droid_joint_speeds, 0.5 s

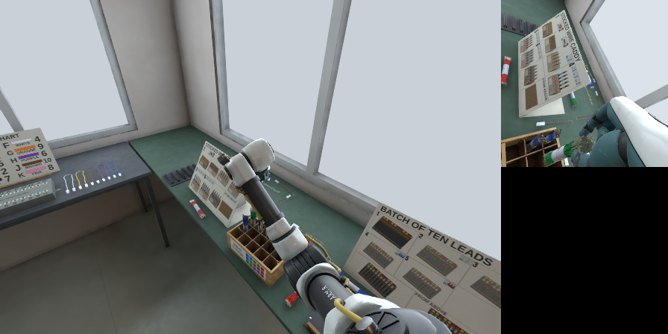R joints 33 30 94 6 -98 34, 526 -467 1099, 0 0 -100, 75 -66 0, 10, tips 15 30 124, 16 64 126, 7 45 63, -10 43 57, -21 40 52. Torso joints 448. Base. Head -40 32. Camera 61 -63 1573, 65 -55 -53, -64 -76 0

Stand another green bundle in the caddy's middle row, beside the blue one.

[-0.19, -0.08, -0.08, -0.11, 0.28, 0.05, 1.00, 0.000, 0.000, 0.000, 0.000, 0.000, 0.000, 0.000, 0.000, 0.000, 0.000, 0.000, 0.000, 0.000, 0.000, 0.000, 0.000, 0.000, 0.000, 0.000, 0.00, 0.00]
